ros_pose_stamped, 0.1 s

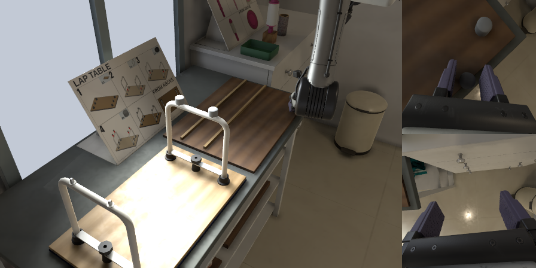R 201 -378 216, 42 6 -91, 14 -99 0, 94. L 141 23 34, 43 -48 -76, -73 -68 1, 40. Base. Camera -226 1188 760, 46 -65 -60, -81 -58 1
right_pose: {position: {x: 0.2009, y: -0.3776, z: 0.2163}, orientation: {x: -0.974, y: -0.070, z: -0.217, w: 0.016}}
right_gripper: {position: 0.0940}
left_pose: {position: {x: 0.1409, y: 0.0233, z: 0.0343}, orientation: {x: 0.861, y: -0.376, z: 0.313, w: 0.140}}
left_gripper: {position: 0.0403}
base: {forward: 0.0000, left: 0.0000, turn_left: 0.000}

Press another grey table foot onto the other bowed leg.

right_pose: {position: {x: 0.2008, y: -0.3775, z: 0.2162}, orientation: {x: -0.974, y: -0.070, z: -0.217, w: 0.016}}
left_pose: {position: {x: 0.1407, y: 0.0234, z: 0.0346}, orientation: {x: 0.861, y: -0.376, z: 0.313, w: 0.139}}
left_gripper: {position: 0.0048}
